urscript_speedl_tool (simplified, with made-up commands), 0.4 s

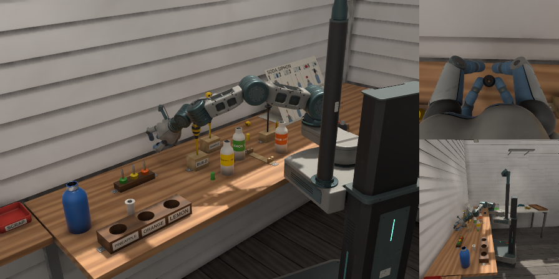R -245 763 1692, -52 64 56, 83 54 15, 34, tips 0 -25 155, 21 0 154, 0 29 157, -28 0 156. Base. Camera 859, -1 41 91, 100 3 0

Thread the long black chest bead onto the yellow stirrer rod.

speedl(in_tool([-0.030, -0.105, -0.212, 0.16, -0.16, -0.22]), a=5)
rq_move(224)
set_thumb([0.000, 0.000, 0.000])
set_index([0.000, 0.000, 0.000])
set_middle([0.000, 0.000, 0.000])
set_ring([0.000, 0.000, 0.000])
set_base([0.000, 0.000, 0.000])
